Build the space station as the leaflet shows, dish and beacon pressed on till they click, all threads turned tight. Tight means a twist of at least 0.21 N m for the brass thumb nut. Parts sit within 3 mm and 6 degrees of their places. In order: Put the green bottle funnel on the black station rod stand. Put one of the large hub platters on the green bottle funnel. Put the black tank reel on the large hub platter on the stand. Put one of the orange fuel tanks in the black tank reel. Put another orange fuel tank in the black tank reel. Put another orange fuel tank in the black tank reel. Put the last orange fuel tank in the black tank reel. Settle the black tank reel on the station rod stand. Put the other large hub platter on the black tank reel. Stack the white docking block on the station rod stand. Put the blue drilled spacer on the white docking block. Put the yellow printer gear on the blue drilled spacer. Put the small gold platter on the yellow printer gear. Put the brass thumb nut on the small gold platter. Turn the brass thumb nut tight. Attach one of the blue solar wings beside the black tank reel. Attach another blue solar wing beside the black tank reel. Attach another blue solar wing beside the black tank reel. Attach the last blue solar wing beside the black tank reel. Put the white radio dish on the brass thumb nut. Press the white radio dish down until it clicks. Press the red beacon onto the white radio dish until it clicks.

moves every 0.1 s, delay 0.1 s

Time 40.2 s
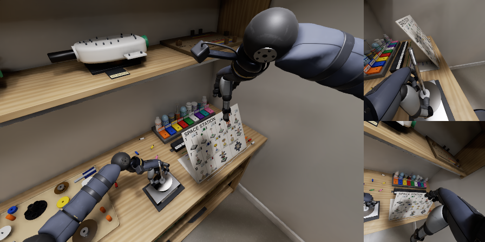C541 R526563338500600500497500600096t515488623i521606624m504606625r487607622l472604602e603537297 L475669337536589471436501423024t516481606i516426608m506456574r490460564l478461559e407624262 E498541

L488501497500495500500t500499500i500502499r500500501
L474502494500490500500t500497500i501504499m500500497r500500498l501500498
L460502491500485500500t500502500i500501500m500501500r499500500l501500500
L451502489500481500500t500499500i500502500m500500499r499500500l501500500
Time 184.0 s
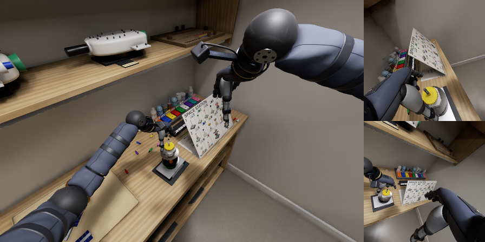C541 R526563338500600500497500600096t515488623i521606624m504606625r487607622l472604602e603538297 L481638370523597488453500412071t515512623i515395624m506457574r490460566l478460559e420611288 E498541

L462513491500481499500t500488501i500512501
L455515489500477499500t500488499i500509499
L451517488500474499500t500490493i500510489
L451517488500474499500t500488486i501512483
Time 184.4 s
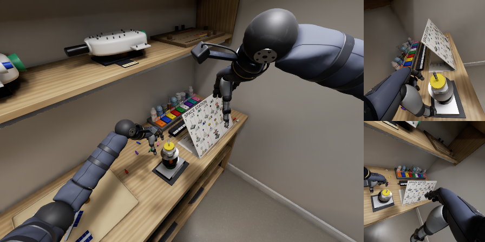C541 R526563338500600500496500600096t515488623i521606624m504606625r487607622l472604602e603538297 L467643366526596494477500403052t515499624i515409625m506457574r490460566l478460559e411616277 E498541

L451517488500474499500t500489484i501511484
L451517488500474499500t500492489i500503492
L451517488500474499500t500494494i500503497e488508471
L452517488500474499500t500498500i500501500
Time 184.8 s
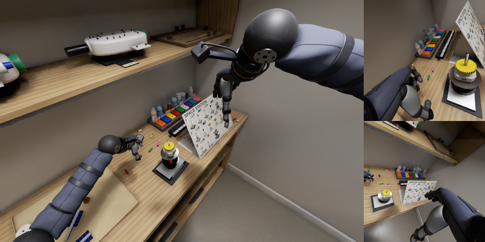C541 R526563338500600500496500600096t515488623i521606624m504606625r487607622l472604602e603538297 L445650362528596505517500401030t516485609i516422608m506457574r490460566l478460559e404622263 E498541

L452517489500474500500t500499499i500502500
L452518488500474500500t500498499
L452518488500474500500t501495498i501504499m500500498r500500498l501500499
L453518488500473499500t500499500i500501500m501500500r499500500l500501501
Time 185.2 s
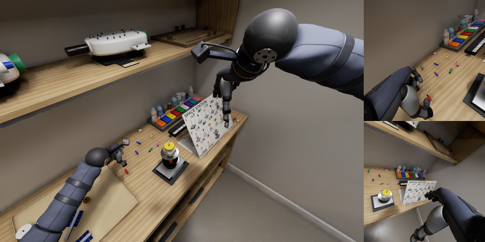C541 R526563338500600500497500600096t515488623i521606624m504606625r487607622l472604602e603538297 L424657357525595516553500415027t516482607i516424608m506457574r490460566l478460559e402625252 E498541

L453517489500473499500m500500501r500500501
L452517489501474500500m500500501r500500501l500500501e504504491
L452517489501474500500e504503494
L453517488500474500500e506504497
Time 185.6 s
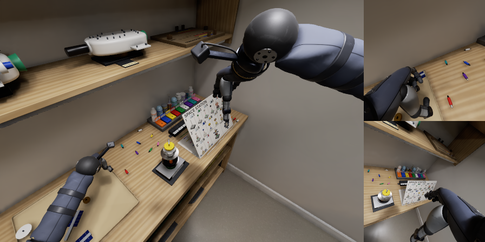C541 R526563338500600500497500600096t515488623i521606624m504606625r487607622l472604602e603538297 L403665352518595526582500442025t516481607i516425608m506457574r490460566l478461560e404628245 E498541

L453518488500474500500e507504502
L453517489501474500500e507502505
L453516490501474500500e506501509
L453517490501474501500e505499514
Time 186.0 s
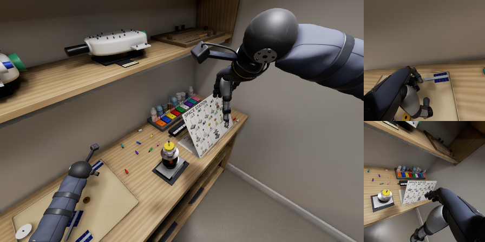C541 R526563338500600500497500600096t515488623i521606624m504606625r487607622l472604602e603537297 L384671348509595531596499473025t516481607i516425608m506457574r490460566l479461560e406629245 E498541

L454517490500474501500e504498517
L457515490501476500500e502495520
L466512492501480500500e501495518
L476508495500486501500e500495515
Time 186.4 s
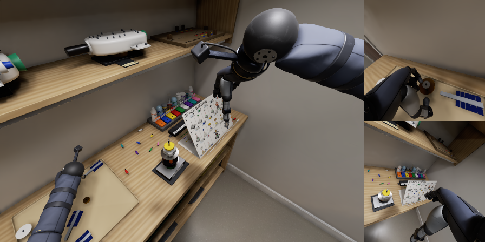C541 R526563338500600500497500600096t515488623i521606624m504606625r487607622l472604602e603538297 L362679343495594533599499516025t516481607i516425608m506457574r490460566l479461560e408628252 E498541

L488504497500493501500
hold
hold
hold
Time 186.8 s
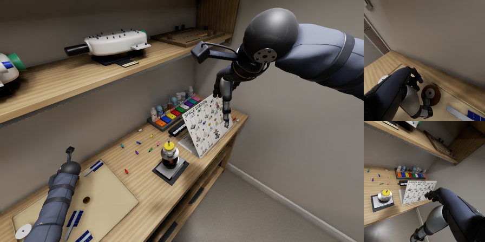C541 R526563338500600500497500600096t515488623i521606624m504606625r487607622l472604602e603538297 L355681341490594533596500529025t516481607i516425608m506457574r490460566l479461560e408627256 E498541

hold
L499508504499500500500
L499516507
L499519506
L499518504t501496500i500504500
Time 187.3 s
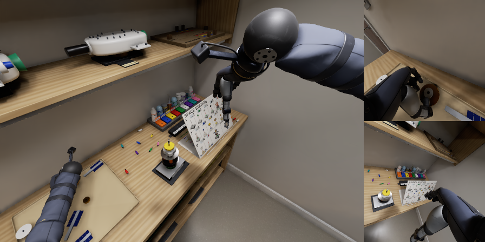C541 R526563338500600500497500600096t515488623i521606624m504606625r487607622l472604602e603538297 L354685343490594532596500529025t516481607i516425608m506457574r490460566l479461560e408626259 E498541

L499516502t501495500i501505500
L500514501i501505500
L500509500i501505500
Li500505500
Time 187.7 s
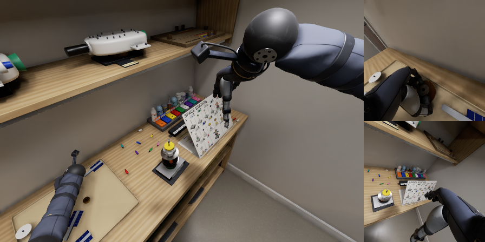C541 R526563338500600500497500600096t515488623i521606624m504606625r487607622l472604602e603538297 L354692344490594532596500529019t517477607i517430608m506457574r490460566l479461560e409625262 E498541

Lt500498500i500505500
Lt500497500i500499500
Lt500496500i500499500
L501502499t500496500
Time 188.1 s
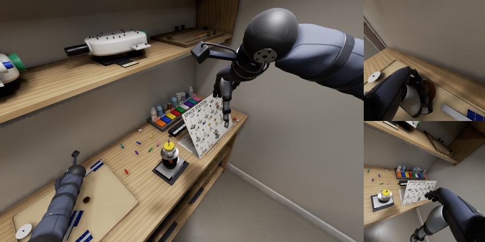C541 R526563338500600500496500600096t515488623i521606624m504606625r487607622l472604602e603538297 L354692344490594533596500529015t517475606i517433608m506457574r490460566l479461560e409625263 E498541

Lt499500500i500503499
Lt500499499i501506498m500500498r500500497l500500498
Lt500497498i501508497m500500497l501500497
Lt500496499i501507498m500500497r500500497
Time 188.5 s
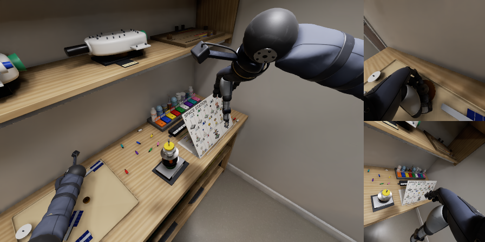C541 R526563338500600500497500600096t515488623i521606624m504606625r487607622l472604602e603538297 L354692344490594533596500529014t517474606i517433607m506457574r490460566l479461559e409625263 E498541

L501500500t500495499m500500497r500500497l501499497
L501493500m500500497r500500497
L501484500t500496499m500500497r500500497l500500498
L505477500500504500500t500498499i501504499m500500497r500500497l500500498
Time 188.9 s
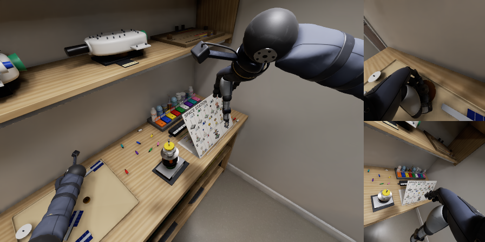C541 R526563338500600500497500600096t515488623i521606624m504606625r487607622l472604602e603538297 L354691344490594532596500529013t517473606i517434607m506457570r490460562l479460555e409625262 E498541

L513474501500508500500t500499499i501503499m500500497r500499498l500500498
L526474504500516500500m500499498l500499499
L537476507500524500500i500503499r500498500e494506473
L544477508500528500500t500498499i500504499e491504473
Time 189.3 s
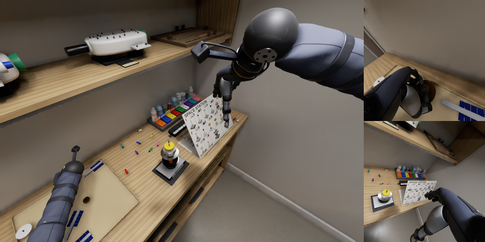C541 R526563338500600500497500600096t515488623i521606624m504606625r487607622l472604602e603538297 L360681345494594533599500516013t517473606i518434608m506456566r490459559l479460553e409628255 E498541

L545477509501529500500r500499499e490501477
L546477510501530499500t500497499i501505498m500500499r499499498l500500499e489499482
L545477510500530499500t500496499i501506498m500500498l500499498e487496488
L546477510500529500500t500496498i501507497r500499498e486494493
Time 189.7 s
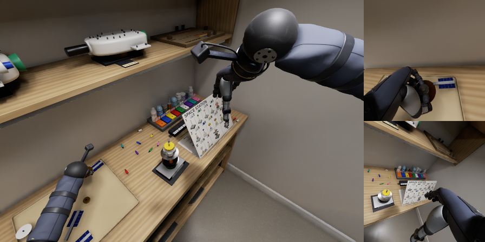C541 R526563338500600500496500600096t515488623i521606624m504606625r487607622l472604602e603538297 L380671349509594533597500474013t517473606i517434608m506456566r490458558l478459553e405628245 E498541

L546477510500529500500t500495498m500499498
L546476510500530499500
L545476510501530499500
L545476510501529499500
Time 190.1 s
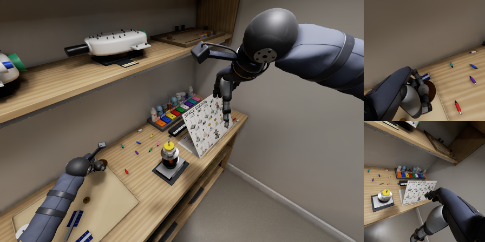C541 R526563338500600500497500600096t515488623i521606624m504606625r487607622l472604602e603538297 L401661353522594526576500435013t517473606i517434608m506455563r490457556l478458551e399626244 E498541

L546476511500529499500
L546476512500529499500
L546476511500529499500
L547476511500529499500
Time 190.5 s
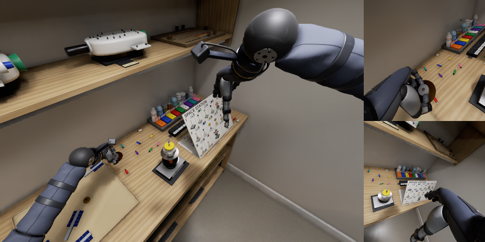C541 R526563338500600500497500600096t515488623i521606624m504606625r487607622l472604602e603538297 L421651357531594514542500409013t517473606i517434608m506455563r490457556l478458551e395621251 E498541

L546476511500529499500
L546476512500529499500
L547477512500528499500
L545479511500526500500
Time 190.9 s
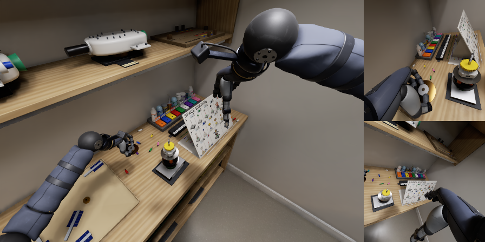C541 R526563338500600500497500600096t515488623i521606624m504606625r487607622l472604602e603538297 L442641361535594499499500400013t517473606i517434608m506455563r490457556l478458551e396616264 E498541

L542482509500523500500
L538484508500520499500
L534487507500516499500t500497498i501505498
L529491506501512500500t500499499i500503499m500501501
